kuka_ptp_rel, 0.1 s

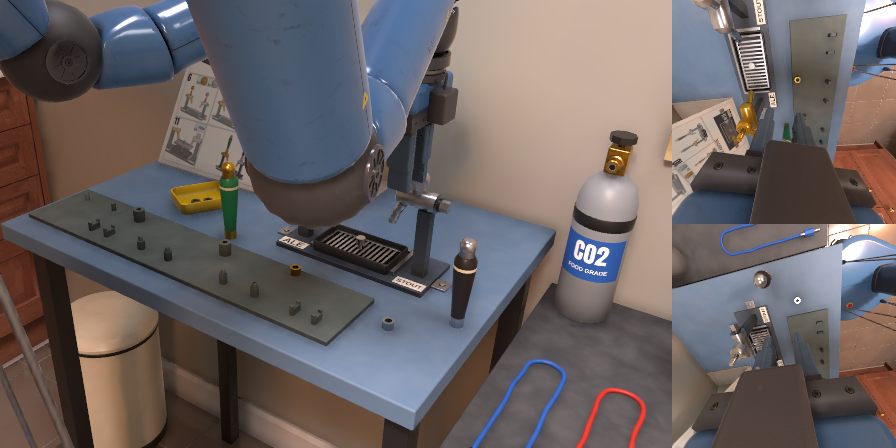R joints -12 21 92 0 -112 104, 547 -114 1039, 2 1 -100, -100 4 -2, 28. L joints -18 28 79 0 -107 -87, 572 53 1029, 0 0 -100, -96 27 0, 28. Torso joints 831. Base. Camera -143 -435 1360, 76 46 -46, 54 -84 4

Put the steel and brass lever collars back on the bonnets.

R: PTP_REL {A1 0.03, A2 -1.57, A3 -0.17, A4 -0.10, A5 1.45, A6 -8.51}
R: GRIP(27.2)
L: PTP_REL {A1 -0.49, A2 -1.17, A3 -0.17, A4 0.00, A5 1.38, A6 9.75}
